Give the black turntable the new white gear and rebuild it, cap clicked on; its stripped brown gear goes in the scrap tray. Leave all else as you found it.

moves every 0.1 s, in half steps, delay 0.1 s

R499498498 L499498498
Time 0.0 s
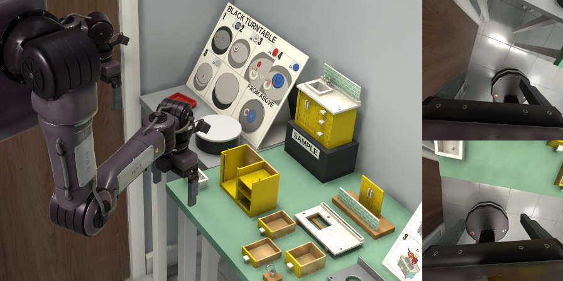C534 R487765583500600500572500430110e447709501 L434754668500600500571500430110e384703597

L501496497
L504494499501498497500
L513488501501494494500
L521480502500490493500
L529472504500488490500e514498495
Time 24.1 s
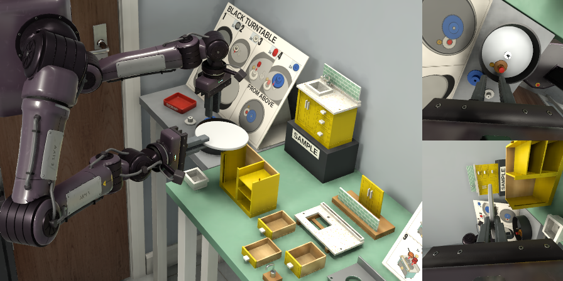C534 R505747613575511565492599493007e423719502 L509774685500600500440500420024e422729663

L498516480
hold
L497500501
hold
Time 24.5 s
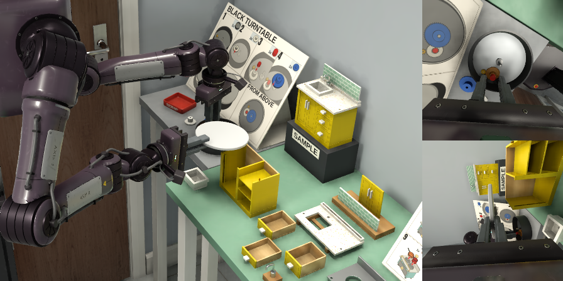C534 R505747613575511565492599493007e423719502 L509777681500600500440500420024e421730662

L497500501
L498508499
L498516499
L497516501
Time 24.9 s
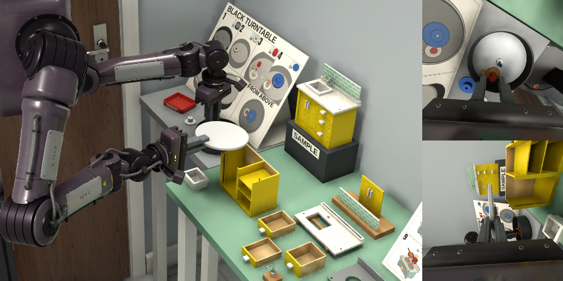C534 R505747613575511565492599493007e423719502 L509779681500600500440500420024e421730661

L497514501
L497508501
hold
hold
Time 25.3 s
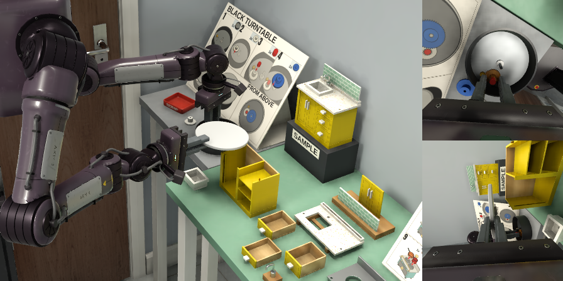C534 R505747613575511565492599493007e423719502 L509781681499600500440500420024e421730661

L497498501500500500476
hold
hold
hold
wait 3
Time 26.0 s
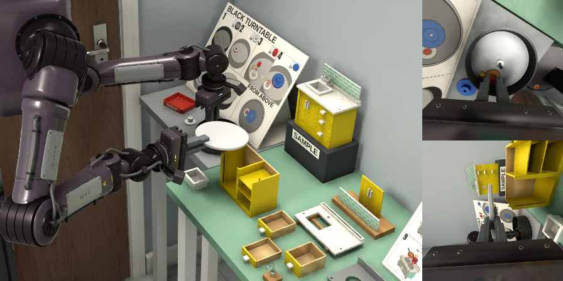C534 R505747613575511565492599493007e423719502 L509781681499600500440500420012e421730661

hold
L498494499
L498490499
L497486501
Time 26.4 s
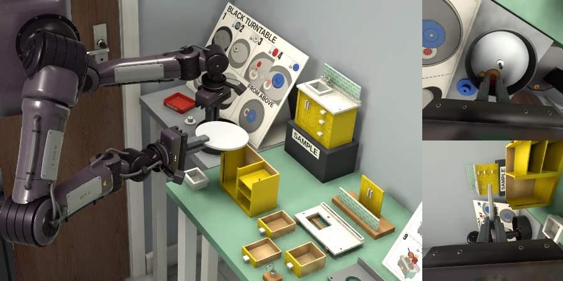C534 R505747613575511565492599493007e423719502 L509781681499600500440500420011e421730661

L497486501
L498492499
hold
hold
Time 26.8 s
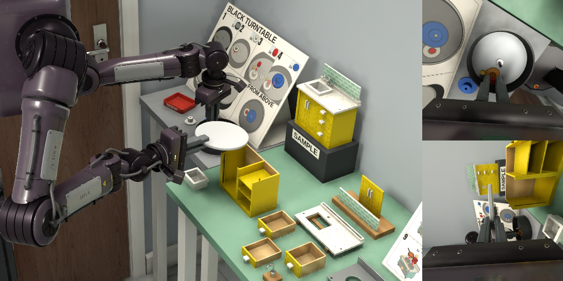C534 R505747613575511565492599493007e423719502 L509779681500600500440500420011e421730661

hold
L506490485
L517482466
L531490442
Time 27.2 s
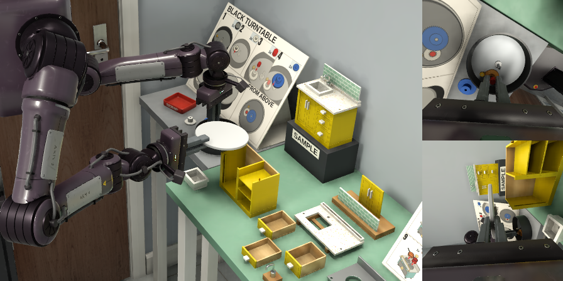C534 R505747613575511565492599493007e423719502 L511778678500600500440500420011e422730661

L538508432
L524528454
L507542483499500497500
L497538501
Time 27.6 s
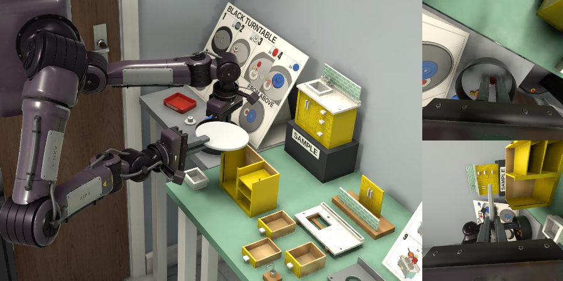C534 R505747613575511565491599493007e423719502 L517781667499600500440500420011e427727659

L495524504498500499511
L496510502
hold
hold
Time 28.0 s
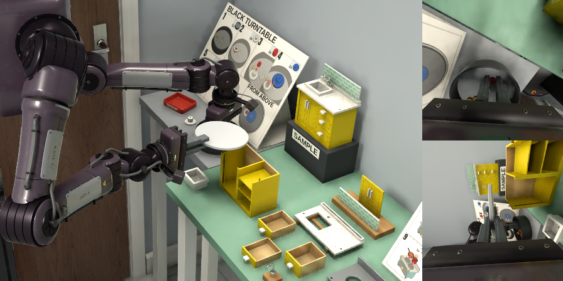C534 R505747613575511565492599493007e423719502 L517786668500600499440499420011e427727658

hold
hold
hold
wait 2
L497470501
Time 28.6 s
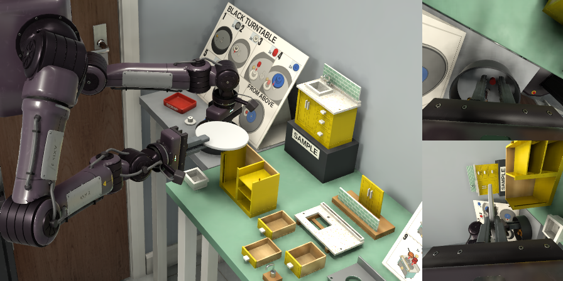C534 R505747613575511565492599493007e423719502 L517786667500600500440499420022e427727658

L494446506500500500504
L478448534
L462466561
L462490561
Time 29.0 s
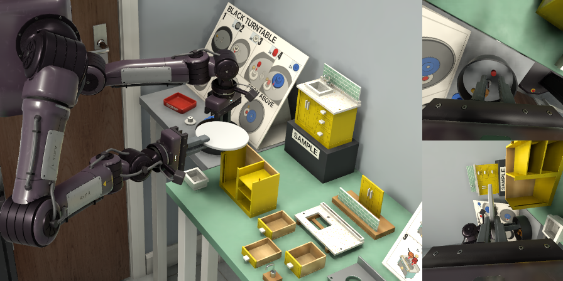C534 R505747613575511565492599493007e423719502 L514777672500600500440500420026e424729660

L471510546
L483510525
hold
L498500499
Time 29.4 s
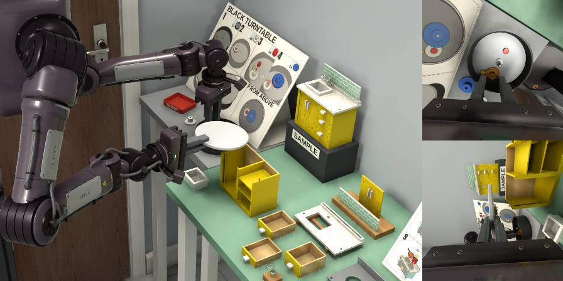C534 R505747613575511565492599493007e423719502 L509778681500600499440499420026e421730661

hold
hold
hold
L499514502501500498500
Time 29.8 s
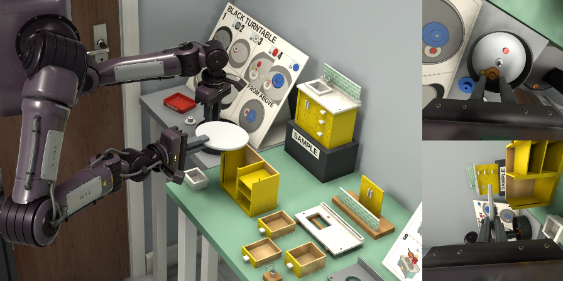C534 R505747613575511565492599493007e423719502 L509778681500600499440499420026e421730661

L499528502
L498528499
L498520499
L497512501
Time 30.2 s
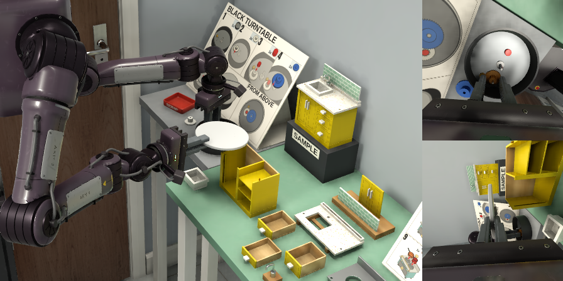C534 R505747613575511565492599493007e423719502 L509784681500600500440500420026e420730661

hold
hold
L498498499500500500474
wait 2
L499498502
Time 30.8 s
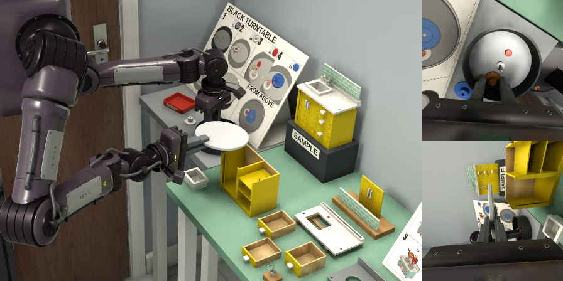C534 R505747613575511565492599493007e423719502 L509784681500600500440500420019e420730661

hold
hold
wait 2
L497484501
L497470501
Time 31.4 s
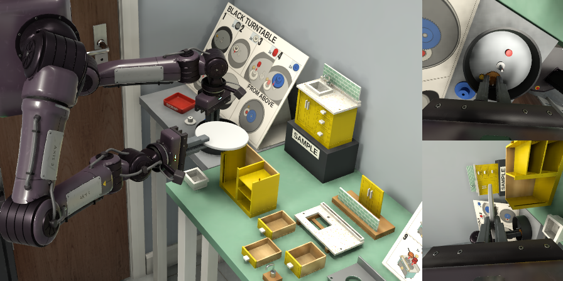C534 R505747613575511565492599493007e423719502 L509784681500600500440500420013e421730661

L498466499
L496464502
L488462516
L478464534
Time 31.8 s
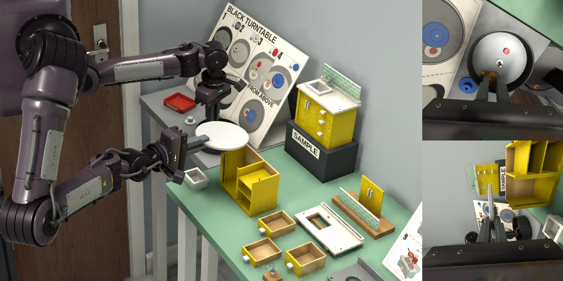C534 R505747613575511565492599493007e423719502 L509777681500600500439500420013e421730661

L462478557
L450494577
L445502586
L446504584
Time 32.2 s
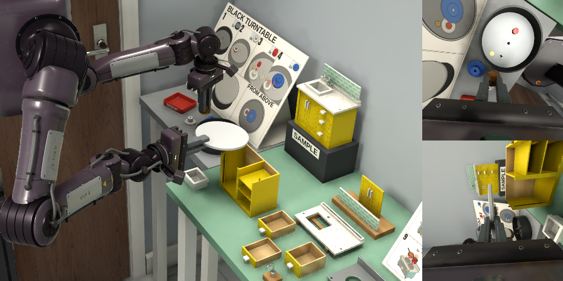C534 R505747613575511565492599493007e423719502 L502773693500600500440500420013e417731663

L446502584
L447504583
L449510579
L455520573
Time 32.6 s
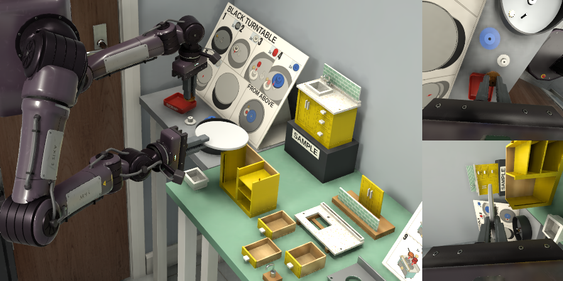C534 R505747613575511565492599493007e423719502 L489774714500600499439500420013e413732667

L470534547
L486542520
L494530506
hold
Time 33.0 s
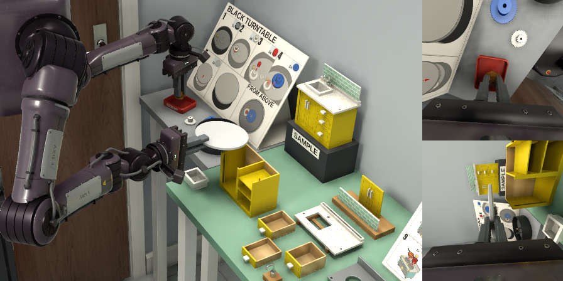C534 R505747614575511565492599493007e423719502 L484781723500600499439500420013e412732669

hold
hold
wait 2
L499498497
hold
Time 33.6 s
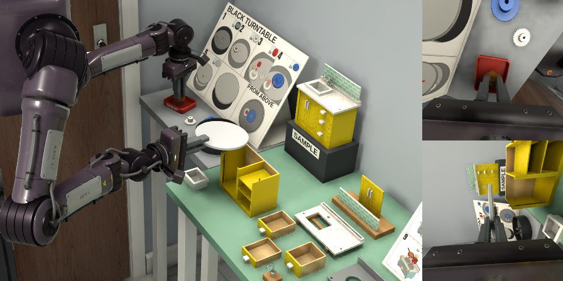C534 R505747613575511565492599493007e423719502 L484782723500600500440500420013e411732669

L499498497
hold
hold
hold
L498512503
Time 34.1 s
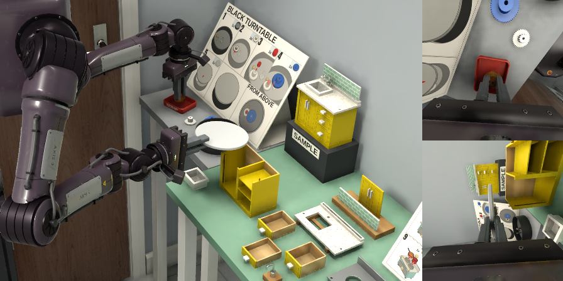C534 R505747613575511565492599493007e423719502 L484782723500600500440500420013e411732669

L498526508
L499526506
L499518502501500498513
L500510500
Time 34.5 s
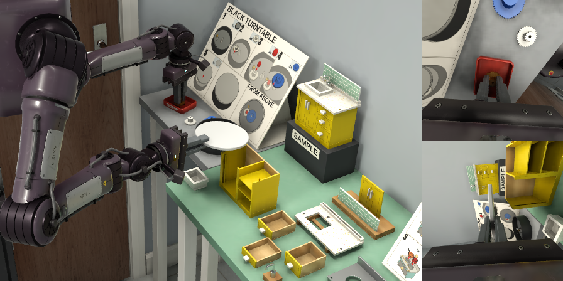C534 R505747613575511565492599493007e423719502 L484787724500600500440500420013e412732670

hold
R498498499
hold
hold
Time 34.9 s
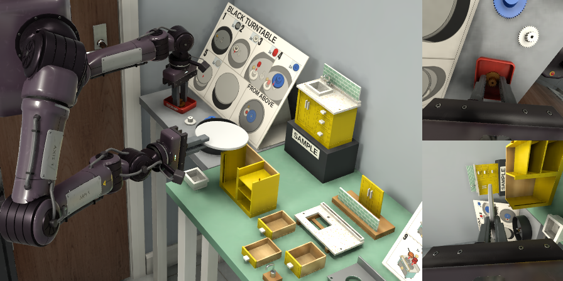C534 R505747613575511565492599493007e423719502 L484788724501600500440500420026e411732670

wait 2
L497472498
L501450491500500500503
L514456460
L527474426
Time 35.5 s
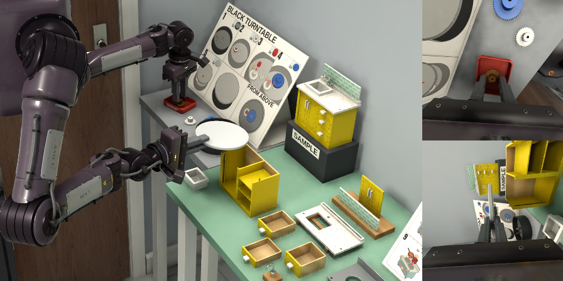C534 R505747614575511565492599493007e423719502 L485781722501600500440501420026e412732668

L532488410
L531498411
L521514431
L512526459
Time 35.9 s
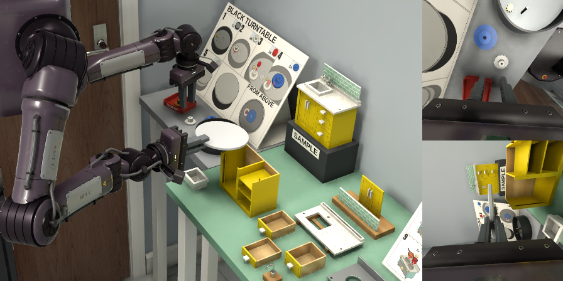C534 R505747613575511565492599493007e423719502 L491779706501600500439501420029e411733664

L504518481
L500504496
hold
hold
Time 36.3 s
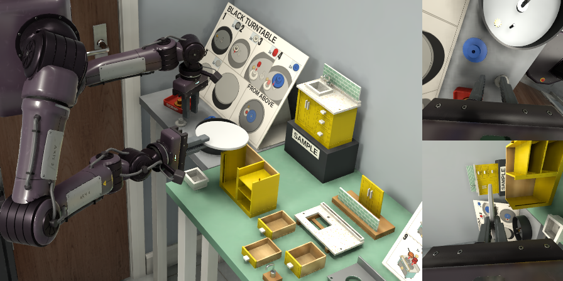C534 R505747613575511565492599493007e423719502 L493783700500600500440500420029e410733663

L487498495
L473498491
L465500489
L468500491
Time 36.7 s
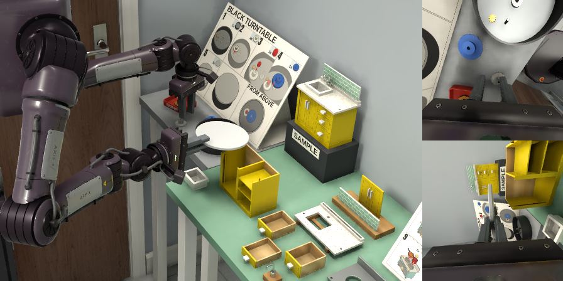C534 R505747613575511565492599493007e423719502 L489783699501600500439500420029e408734662

L481500493
hold
hold
L499498502
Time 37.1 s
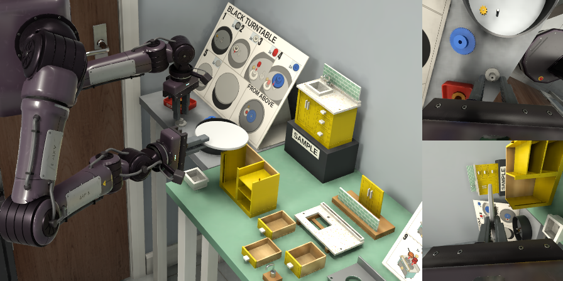C534 R505747613575511565492599493007e423719502 L486783697501600500439500420029e404735660

hold
hold
hold
L497498501
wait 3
L498512499
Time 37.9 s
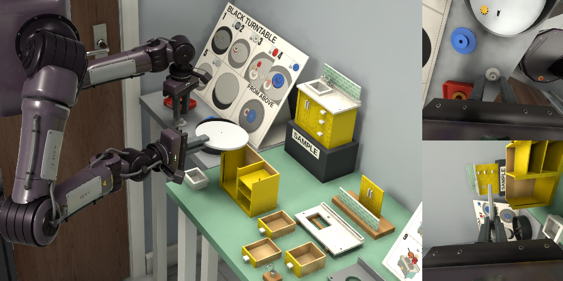C534 R505747613575511565492599493007e423719502 L486783698500600500440500420029e404735660

L498524499501500503500
L498526499
L498520499
L498510499
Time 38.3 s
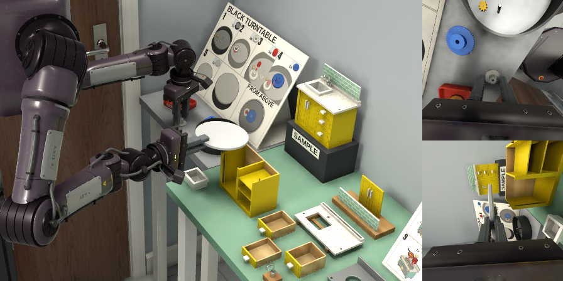C534 R505747613575511565492599493007e423719502 L486788698499600500440500420029e404735661

hold
hold
L498498499498500499471
hold
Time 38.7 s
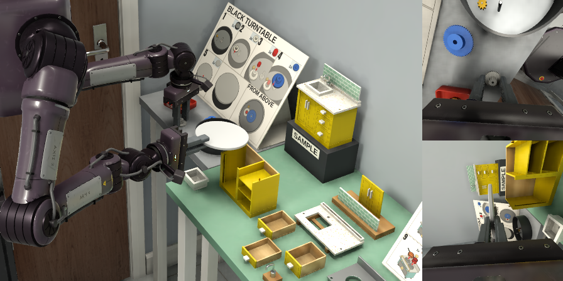C534 R505747613575511565492599493007e423719502 L486789698499600500439500420029e404735661

hold
hold
hold
hold
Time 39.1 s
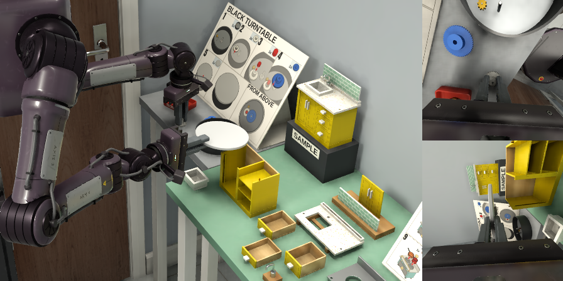C534 R505747613575511565492599493007e423719502 L486789698499600500439499420013e404735660

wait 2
L497474501
L501450498
L513430489
L526424478
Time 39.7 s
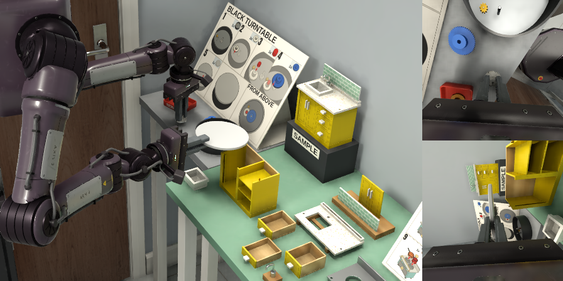C534 R505747613575511565492599493007e423719502 L487782697500600500440500420013e406735660

L547440463
L566464450
L573484446
L571496446
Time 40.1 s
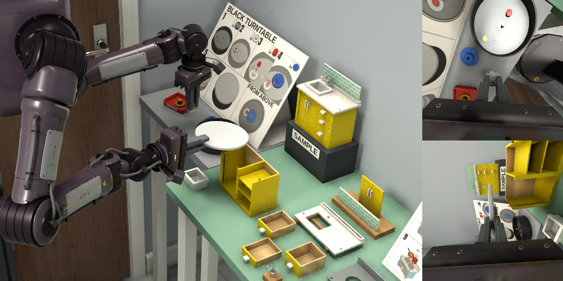C534 R505747613575511565492599493007e423719502 L497771690499600500440499420013e413733661

L552506458501500498500
L530514476
L512510491
hold
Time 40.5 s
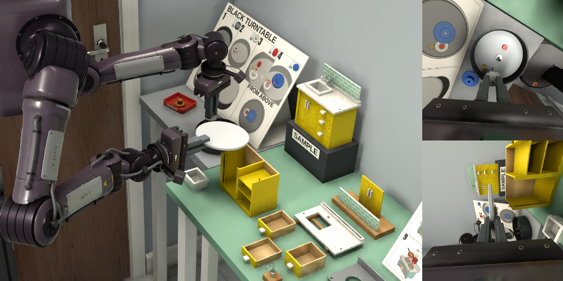C534 R505747613575511565492599493007e423719502 L509772681499600501440500420013e421730661

hold
hold
L498510499
L498520499
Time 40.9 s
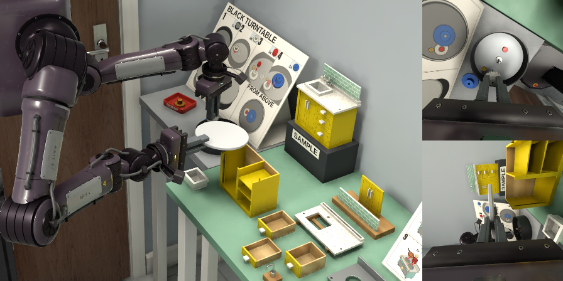C534 R505747613575511565492599493007e423719502 L509773681500600500440500420013e422729661

L496522500
L496518500
L497514501
L499510502
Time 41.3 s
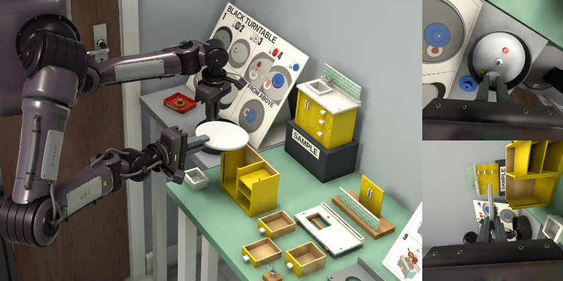C534 R505747613575511565492599493007e423719502 L509778681499600500440500420013e421730661

L497506501498502499500
hold
hold
hold
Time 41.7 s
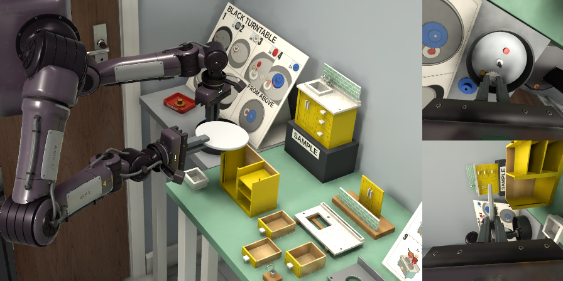C534 R505747613575511565492599493007e423719502 L509779681500600500439500421013e421730661

L498510499
L497520501
L497524501
L497522501500500500513
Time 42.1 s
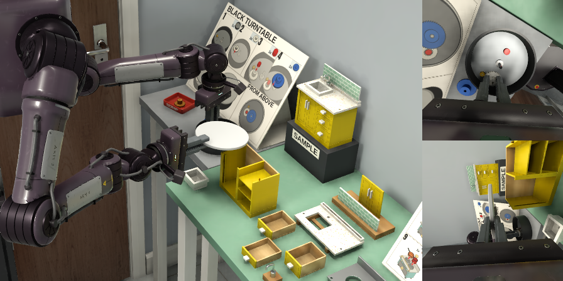C534 R505747613575511565492599493007e423719502 L509781681500600500439500421013e421730661

L498514499
hold
hold
hold
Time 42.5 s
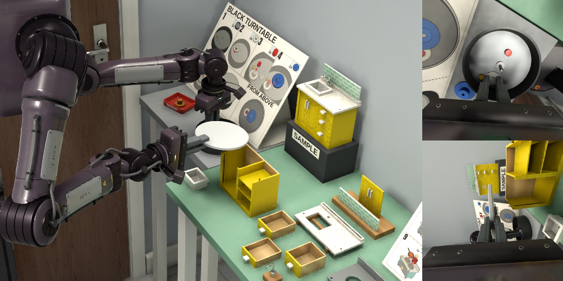C534 R505747613575511565492599493007e423719502 L509784681500600500439500421015e421730662

hold
hold
hold
L499472502
L502448497501500498497
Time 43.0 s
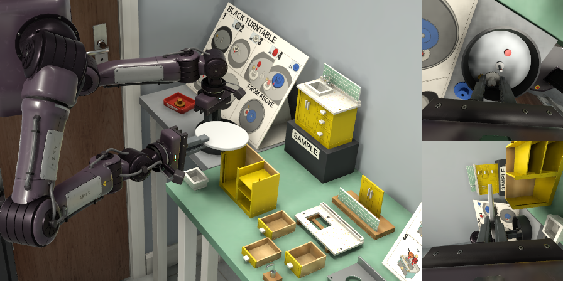C534 R505747613575511565492599493007e423719502 L509785681500600500439499421025e421730661

L518452464
L533474436
L533498438
L525512457
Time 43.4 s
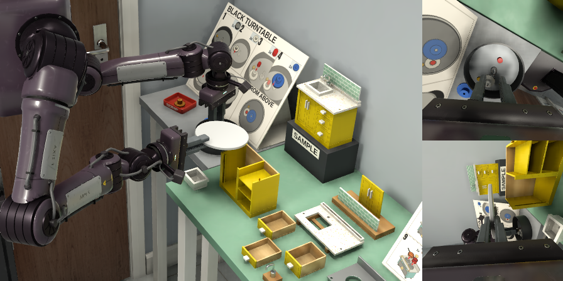C534 R505747613575511565492599493007e423719502 L513776673500600500439500421026e424729660

L510510478
L500502496
hold
hold
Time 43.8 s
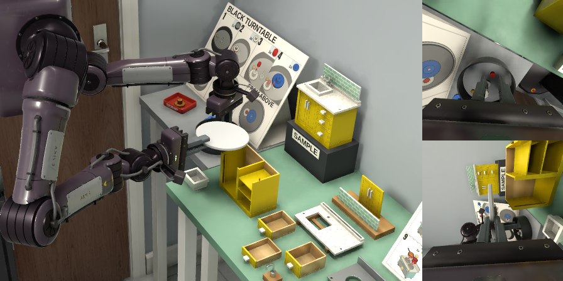C534 R505747613575511565492599493007e423719502 L517778668500600500439500421022e427727659

hold
hold
L498518499
L498536499
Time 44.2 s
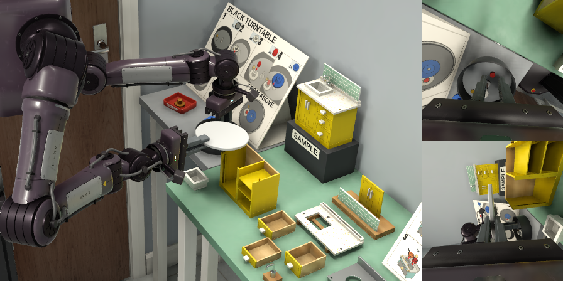C534 R505747613575511565492599493007e423719502 L517779668500600500439500421022e426727659

L497536501
L497524501500500500500
L497512501
hold
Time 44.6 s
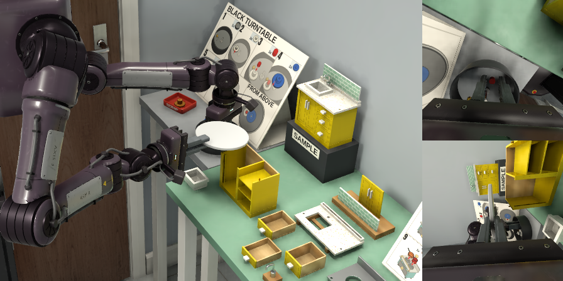C534 R505747613575511565492599493007e423719502 L517786667500600500439500421022e427727659

hold
L497498501500500500478
hold
hold
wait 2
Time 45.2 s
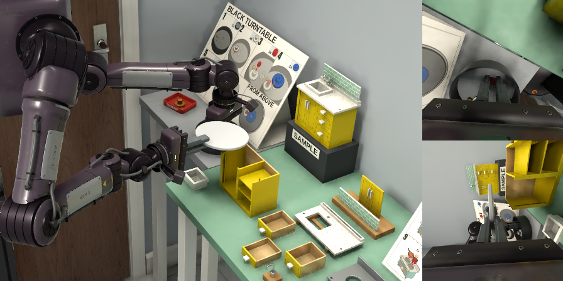C534 R505747613575511565492599493007e423719502 L517786667500600500439500421011e427727659

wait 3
L498480499
L496460502
L490444513
L483442525
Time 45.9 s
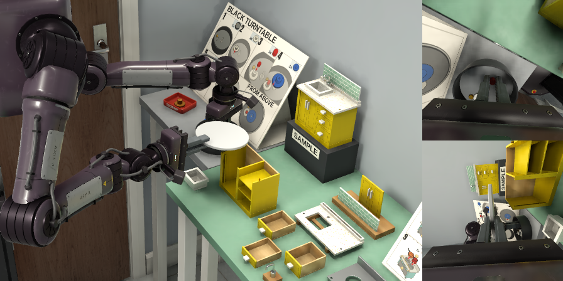C534 R505747613575511565492599493007e423719502 L517780668500600500439500421011e426728659

L474462545
L465486561
L468504551
L479512532
